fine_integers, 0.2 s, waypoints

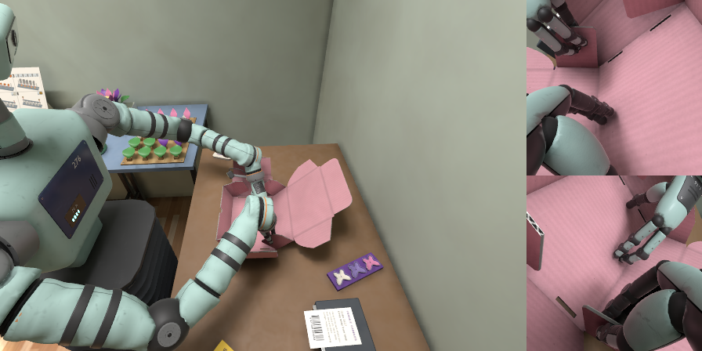R 521 7 60, 19 -27 -94, 14 96 -24, 0, tips 10 33 103, 16 44 105, 3 45 104. L 500 161 13, 3 -3 -100, -37 93 -4, 81, tips 13 11 102, 17 -89 104, 4 -90 105. Base. Camera 477 -419 725, 4 73 -68, 100 -7 -1
52065,719,6013,1703,28994,-3822,0,1049,3298,10331,1626,4373,10453,296,4508,10439,50001,16129,1251,-5935,30649,-531,8060,1335,1141,10175,1747,-8930,10414,375,-8991,10532,0,0,0

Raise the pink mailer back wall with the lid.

50003,880,4317,1692,28965,-3811,0,1472,4909,9588,1646,3218,9924,368,3822,10130,49913,16214,-577,-6013,30786,-311,7327,1377,367,10300,1751,-8955,10406,252,-8679,10761,-15,0,1
